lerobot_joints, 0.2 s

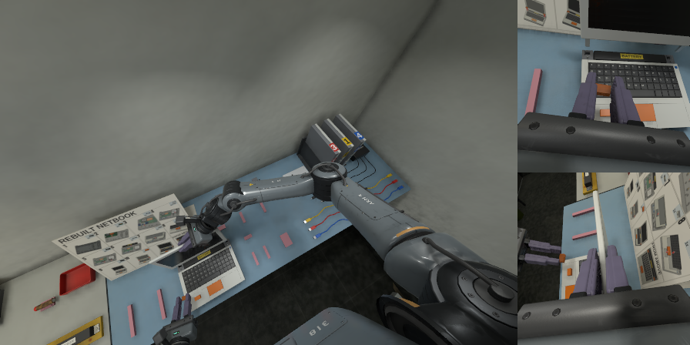R joints 55 16 -86 90 -36 -1 -122, 386 188 229, -9 81 -58, 99 1 -14, 13. L joints -22 63 -72 122 60 -18 -148, 231 272 127, 80 -11 -59, -14 -99 0, 23. Torso joints 588. Base. Camera 217 -29 901, 41 -21 -89, -45 -89 0
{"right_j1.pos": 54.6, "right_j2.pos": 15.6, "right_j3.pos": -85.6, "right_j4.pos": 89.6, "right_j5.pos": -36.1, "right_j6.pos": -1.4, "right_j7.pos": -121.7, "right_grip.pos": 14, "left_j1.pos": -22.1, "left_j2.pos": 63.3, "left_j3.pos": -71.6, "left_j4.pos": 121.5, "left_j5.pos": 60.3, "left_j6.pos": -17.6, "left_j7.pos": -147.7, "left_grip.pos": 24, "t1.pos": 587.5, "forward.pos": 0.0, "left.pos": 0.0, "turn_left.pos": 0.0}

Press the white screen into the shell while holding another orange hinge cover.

{"right_j1.pos": 54.0, "right_j2.pos": 15.4, "right_j3.pos": -86.1, "right_j4.pos": 88.3, "right_j5.pos": -35.2, "right_j6.pos": -0.9, "right_j7.pos": -123.0, "right_grip.pos": 0, "left_j1.pos": -22.1, "left_j2.pos": 63.3, "left_j3.pos": -71.6, "left_j4.pos": 121.5, "left_j5.pos": 60.3, "left_j6.pos": -17.6, "left_j7.pos": -147.7, "left_grip.pos": 0, "t1.pos": 587.7, "forward.pos": 0.0, "left.pos": 0.1, "turn_left.pos": 0.0}
